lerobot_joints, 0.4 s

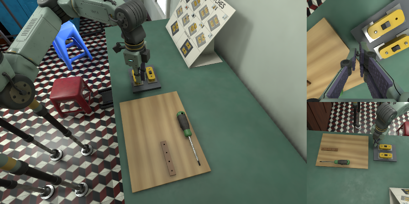R joints -74 105 76 115 -109 -95 -17, 635 100 96, 0 -1 -100, 45 89 -1, 6. Torso joints 547. Camera 650 -358 552, 5 58 -81, 99 -11 -2
{"j1.pos": -74.4, "j2.pos": 104.8, "j3.pos": 76.3, "j4.pos": 115.2, "j5.pos": -109.4, "j6.pos": -95.1, "j7.pos": -17.0, "grip.pos": 5, "t1.pos": 546.5}

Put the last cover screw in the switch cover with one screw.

{"j1.pos": -85.2, "j2.pos": 101.3, "j3.pos": 76.8, "j4.pos": 113.2, "j5.pos": -105.8, "j6.pos": -97.2, "j7.pos": -3.8, "grip.pos": 0, "t1.pos": 547.1}
